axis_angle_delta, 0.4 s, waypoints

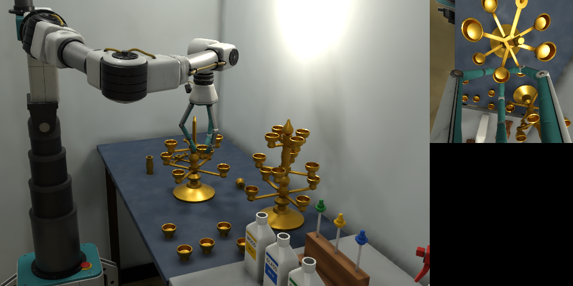R 447 -329 193, 0 0 -100, 97 -25 0, 33, tips 0 -24 199, 20 11 199, -19 11 199. Base. Camera -6 -1597 719, 34 87 -35, 93 -35 2

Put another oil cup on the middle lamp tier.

position: 0.0 0.0 -0.3; gripper: 3.9; thumb: 0.0 -0.3 0.0; index: 0.2 0.1 0.0; middle: -0.3 0.2 0.0
base: 0.0 0.0 0.0
